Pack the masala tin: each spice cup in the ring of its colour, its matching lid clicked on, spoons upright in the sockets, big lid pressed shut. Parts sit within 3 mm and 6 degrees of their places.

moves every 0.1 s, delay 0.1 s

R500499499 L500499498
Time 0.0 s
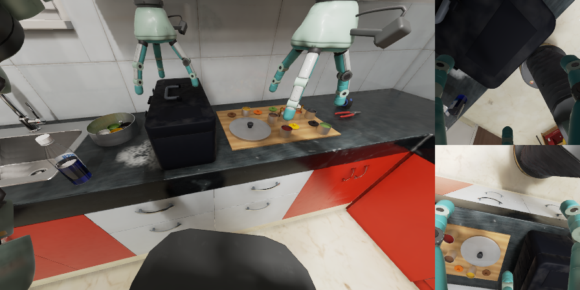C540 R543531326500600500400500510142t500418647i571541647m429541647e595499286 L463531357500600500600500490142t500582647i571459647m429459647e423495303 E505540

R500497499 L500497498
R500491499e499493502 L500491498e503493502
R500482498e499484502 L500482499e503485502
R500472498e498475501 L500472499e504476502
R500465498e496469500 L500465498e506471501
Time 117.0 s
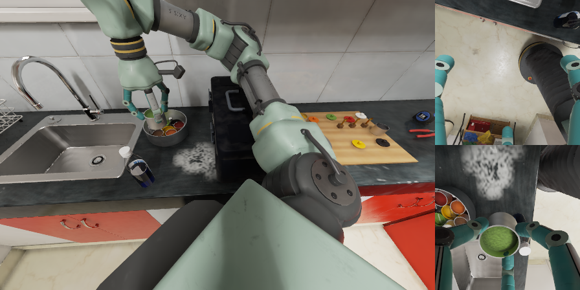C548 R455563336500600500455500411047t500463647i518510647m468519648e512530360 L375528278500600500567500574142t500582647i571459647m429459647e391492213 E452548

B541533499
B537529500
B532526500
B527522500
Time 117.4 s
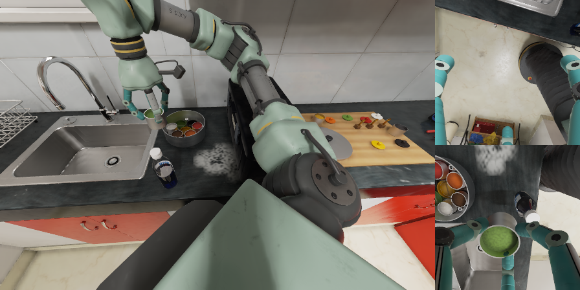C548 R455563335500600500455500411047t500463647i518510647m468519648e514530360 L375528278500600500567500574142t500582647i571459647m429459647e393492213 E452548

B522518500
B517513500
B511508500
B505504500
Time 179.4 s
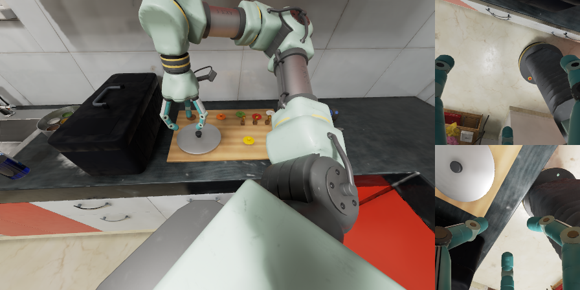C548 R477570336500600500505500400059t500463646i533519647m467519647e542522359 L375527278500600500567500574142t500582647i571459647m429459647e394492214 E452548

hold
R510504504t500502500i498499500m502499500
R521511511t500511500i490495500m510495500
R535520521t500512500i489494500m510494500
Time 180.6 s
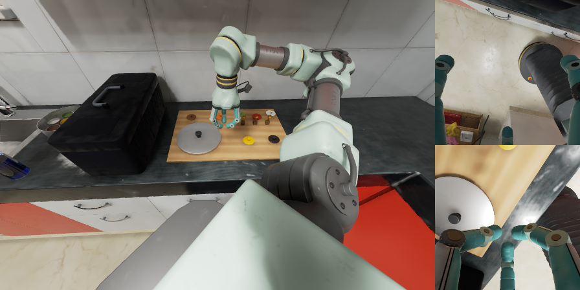C548 R510590357499600500505500400011t500484643i510506642m489506642e579544351 L374527278500600500567500574142t500582647i571459647m429459647e394492214 E452548

R555532533t500494504i508505505m492504505
R556532533t500497502m495503503
R555533532
R550537529
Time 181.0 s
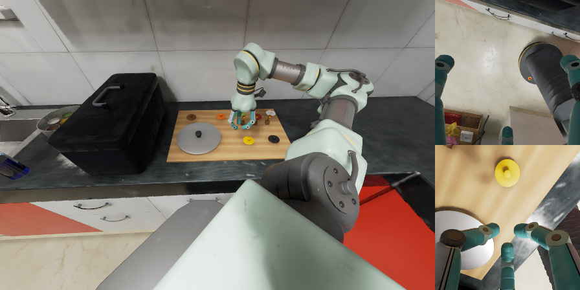C548 R526601368499600500505500400025t500479646i517510647m482510646e591553343 L374527278500600500567500574142t500582647i571459647m429459647e394492214 E452548

R544541525e521519479
R531541517e513516486
R519535510
R509523504500501500500
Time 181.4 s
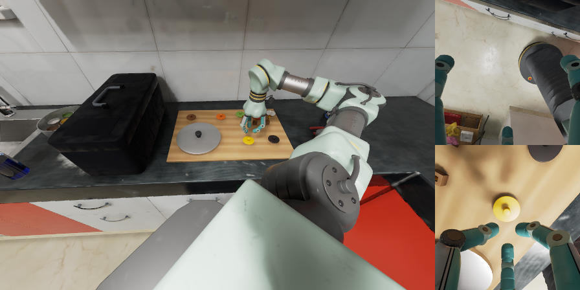C548 R538613375500600500505500400026t500479647i518511647m482511647e597559337 L374527278500600500567500574142t500582647i571459647m429459647e394492214 E452548

R503512501
R501504499
hold
hold
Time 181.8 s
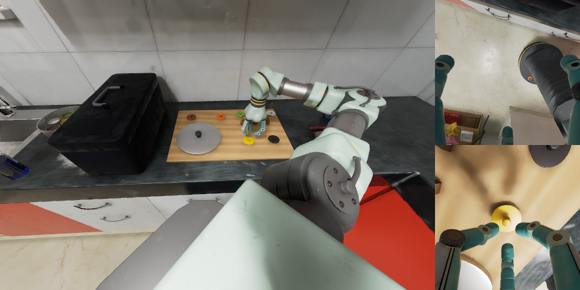C548 R538617376500600500504500400026t500479647i518511647m482511647e597560337 L374527278500600500567500574142t500582647i571459647m429459647e394492214 E452548

hold
R499506499
R498514500
R498522500
R499525499
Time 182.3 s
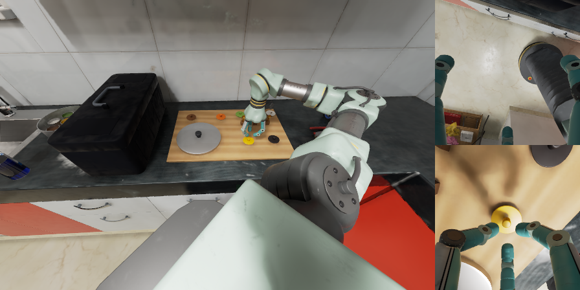C548 R538620376500600500504500400026t500479647i518511647m482511647e597559337 L374527278500600500567500574142t500582647i571459647m429459647e394492214 E452548

R500522499
R500517499
R501510498
hold
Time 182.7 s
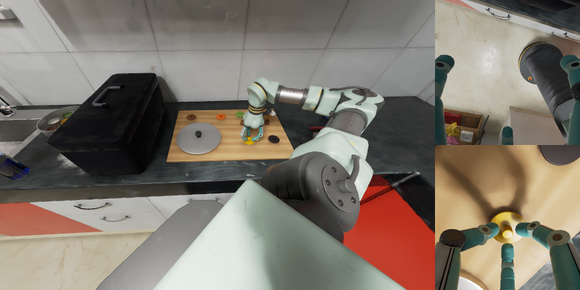C548 R538627376500600500504500400026t500479647i518511647m482511647e597559337 L374527278500600500567500574142t500582647i571459647m429459647e394492214 E452548

R500501498
hold
hold
Ri501500500
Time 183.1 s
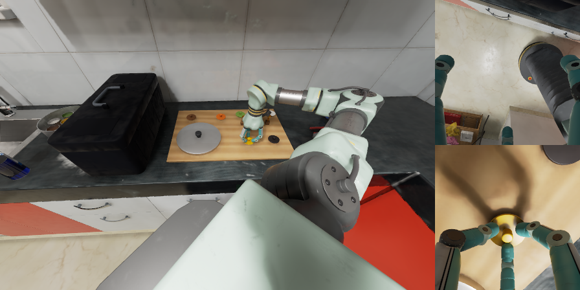C548 R538628376500600500504500400026t500479647i518510647m482511647e597559337 L374527278500600500567500574142t500582647i571459647m429459647e394492214 E452548

Rt500504500i496498500m504498500
Rt500505500i495497500
Rt500505500m504497500
Rt500505500i495497500m504497500
Rt500504498i494497497m506497497
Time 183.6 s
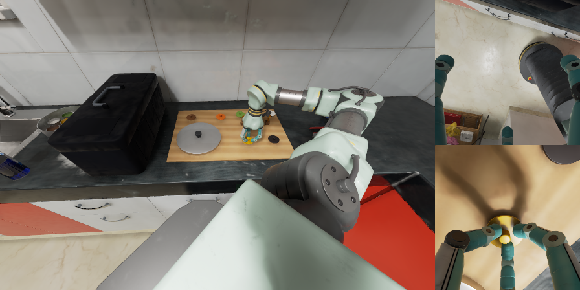C548 R538628376500600500504500400016t500484647i513508647m486508647e597559337 L374527278500600500567500574142t500582647i571459647m429459647e394492214 E452548

Rt500512494i485491491m515491491
R500496499t500515491i482490487m519488487
R500485499t500510495i489494493m512491492
R500471499t500510495m512490492
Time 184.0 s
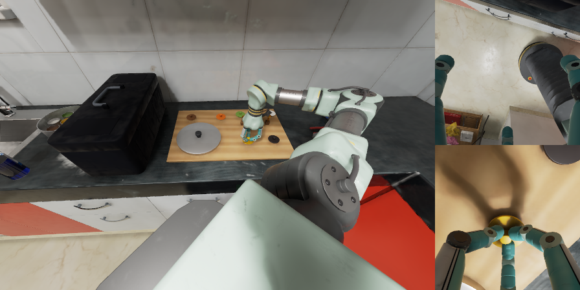C548 R538627376500600500504500400009t500486645i509505644m489508645e597559337 L374527278500600500567500574142t500582647i571459647m429459647e394492214 E452548

R500454498t500511494i488494493m513490491
R498441497m513489491
R489437491t500512494i487493492m514488490
R477439484t500514492i484491490m517487488
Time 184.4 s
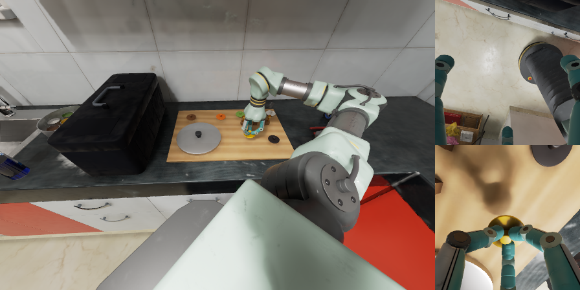C548 R537612375499600500504500400009t500486645i509505644m489508645e597558337 L374527278500600500567500574142t500582647i571459647m429459647e394492214 E452548

R464447476t500517491i482490488m519485486
R455455470t500517490i481490487m520485485
R449460466
R447463465
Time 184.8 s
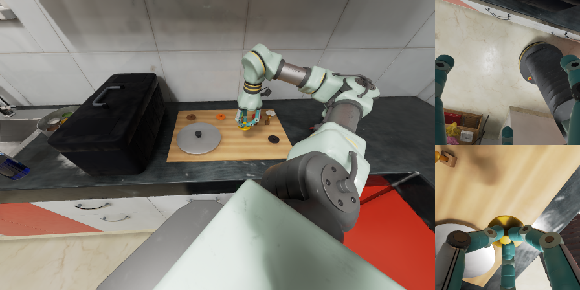C548 R525597368500600500504500400009t500486645i509505644m489507645e590552344 L374527278500600500567500574142t500582647i571459647m429459647e394492214 E452548

R446464464
R446465463e453467527
R446465463m520484485e450462524
R446465463e446462522
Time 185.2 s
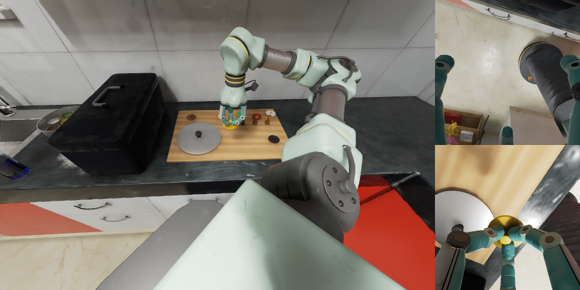C548 R508586357500600500504500400009t500486645i509505644m489507645e576542352 L374527278500600500567500574142t500582647i571459647m429459647e394492214 E452548

R446464464
R446464464
R446465464
R448467465
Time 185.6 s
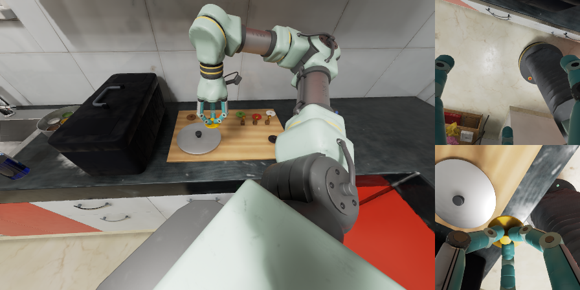C548 R491575347500600500504500400009t500486645i508505644m489507645e559531358 L374527278500600500567500574142t500582647i571459647m429459647e394492214 E452548

R456472469500499500500t500518490m520483484
R466477476
R479485484
hold
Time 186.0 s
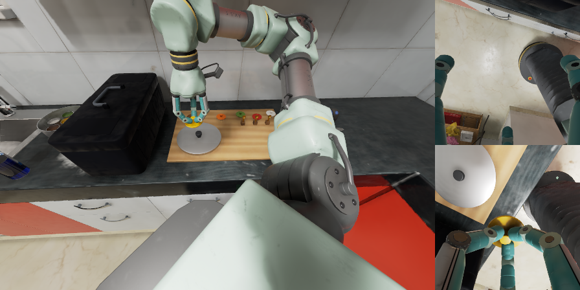C548 R479568339501600500505500400009t500486645i508505644m489507645e545524359 L375528278500600500567500574142t500582647i571459647m429459647e394492214 E452548

hold
hold
hold
Rm519482484
